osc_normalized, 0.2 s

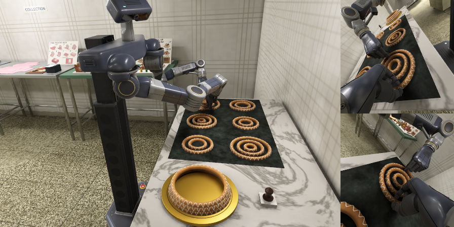R 402 278 17, 0 0 -100, -34 94 0, 0, tips 15 36 124, 16 59 126, 7 44 67, -10 40 59, -21 40 53. L 342 444 17, 0 0 -100, -34 94 0, 0, tips 15 -37 125, 16 -60 126, 7 -44 68, -9 -40 60, -21 -40 54. Base. Camera 458 -1044 617, -21 88 -43, 98 20 -5

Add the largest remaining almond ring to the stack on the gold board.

[-0.001, 0.001, 0.004, 0.000, 0.000, 0.000, 1.00, 0.000, 0.000, 0.000, 0.000, 0.000, 0.000, 0.000, 0.000, -0.008, 0.000, 0.006, -0.001, -0.002, 0.004, -0.006, -0.002, 0.001, 0.003, 0.000, 0.000, 0.000, 0.99, 0.000, 0.000, 0.000, 0.000, 0.000, 0.000, 0.000, -0.001, -0.012, -0.003, -0.003, -0.008, -0.002, -0.005, -0.008, 0.000, 0.000, 0.000]
